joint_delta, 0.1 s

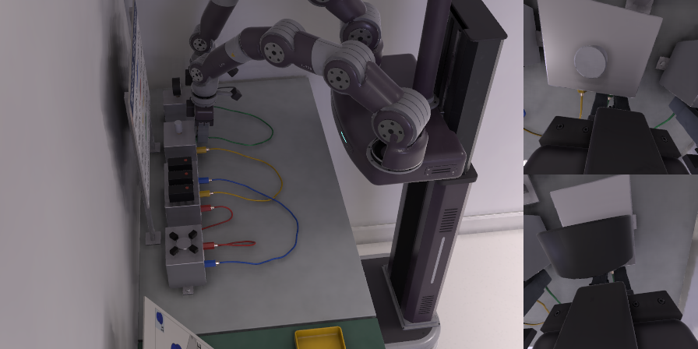R joints 13 40 21 90 4 23 -16, 492 -283 48, 10 1 -99, -2 -100 -1, 15. L joints -39 57 17 56 -4 45 41, 496 -143 49, 10 -1 -99, -2 -100 1, 15. Torso joints 763. Base. Camera 508 1292 1254, -9 -72 -69, -99 13 -1

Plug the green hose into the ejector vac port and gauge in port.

R500498501502501499498485 L499497501502499499501485
